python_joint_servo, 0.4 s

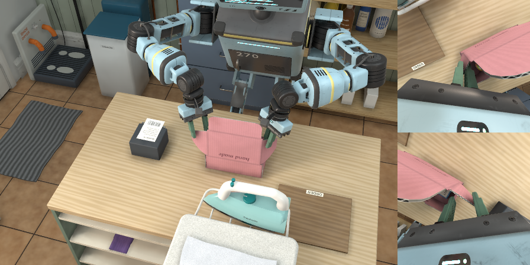R joints 139 33 -102 94 -79 73 -163, 578 -127 177, 17 17 -97, 67 -74 -1, 40. L joints 139 33 -101 96 -80 73 -156, 573 117 177, 18 -17 -97, -61 -79 2, 5. Torso joints 333. Base. Camera 1638 224 1363, -65 -22 -73, -28 96 -4
right.servo_j([2.433, 0.584, -1.775, 1.645, -1.386, 1.280, -2.840])
right.gripper.move(0.040)
left.servo_j([2.432, 0.572, -1.767, 1.669, -1.404, 1.278, -2.715])
left.gripper.move(0.005)
torso.move(0.333)
base.move(0.000, 0.000, 0.000)

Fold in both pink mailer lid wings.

right.servo_j([2.448, 0.583, -1.787, 1.688, -1.401, 1.293, -2.739])
right.gripper.move(0.000)
left.servo_j([2.450, 0.569, -1.782, 1.717, -1.428, 1.293, -2.599])
left.gripper.move(0.000)
